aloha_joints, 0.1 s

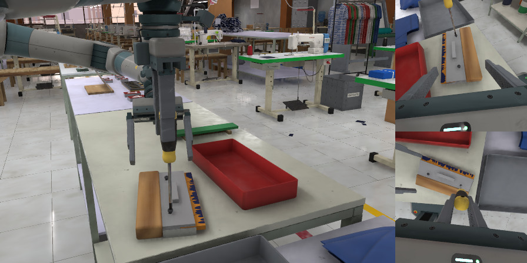R joints 108 65 -99 114 -80 93 -131, 523 -383 194, -1 0 -100, -1 -100 0, 31. L joints 76 14 -90 91 -76 43 -38, 554 -201 70, -15 -75 -64, -98 20 0, 128. Torso joints 706. Base. Camera 384 -969 389, 31 90 -31, 94 -33 -2
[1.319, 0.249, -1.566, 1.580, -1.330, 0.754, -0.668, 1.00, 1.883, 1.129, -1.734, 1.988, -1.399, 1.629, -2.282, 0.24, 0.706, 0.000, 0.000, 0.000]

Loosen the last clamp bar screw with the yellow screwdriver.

[1.320, 0.249, -1.566, 1.582, -1.330, 0.753, -0.666, 1.00, 1.913, 1.126, -1.761, 1.995, -1.393, 1.617, -1.743, 0.00, 0.706, 0.000, 0.000, 0.000]
